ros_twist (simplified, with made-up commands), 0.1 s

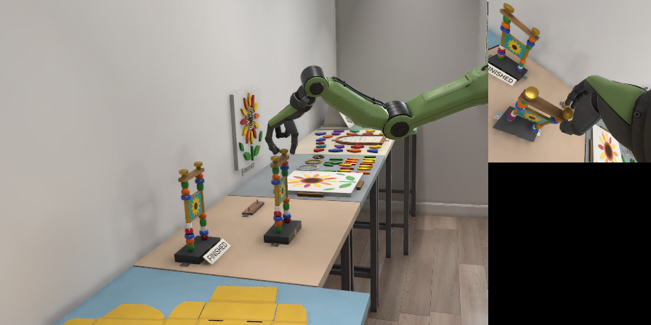R 535 -607 248, -13 -5 -99, 37 -93 0, 36, tips 15 21 124, 24 71 125, 6 72 125, -10 40 66. Base. Camera 1554 459 554, -62 -76 -22, -77 64 -6

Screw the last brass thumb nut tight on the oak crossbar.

twist: {linear: {x: 0.000, y: 0.000, z: 0.000}, angular: {x: 0.00, y: 0.00, z: 0.00}}
gripper: {position: 0.027}
thumb: {thumb_x: 0.000, thumb_y: 0.000, thumb_z: 0.000}
index: {index_x: 0.000, index_y: -0.010, index_z: 0.000}
middle: {middle_x: 0.000, middle_y: 0.000, middle_z: 0.000}
ring: {ring_x: 0.000, ring_y: 0.000, ring_z: 0.000}
cmd_vel: {linear: {x: 0.000, y: 0.000}, angular: {z: 0.00}}
